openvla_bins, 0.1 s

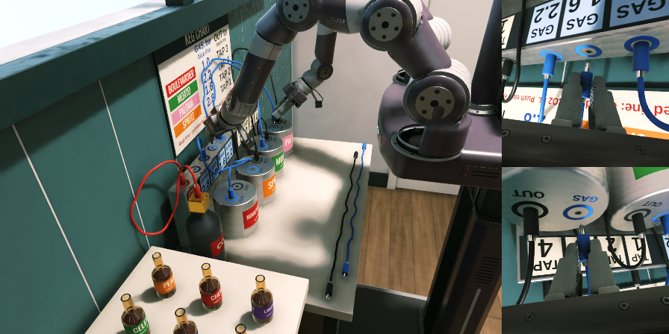R 94 -198 1335, -69 65 32, 11 53 -84, 14. L -112 -97 1074, -40 27 87, -80 36 -48, 14. Base. Camera 740, -7 -84 -54

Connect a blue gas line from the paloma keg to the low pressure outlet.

128 130 129 128 128 128 1 128 130 129 129 128 128 1 128 128 128
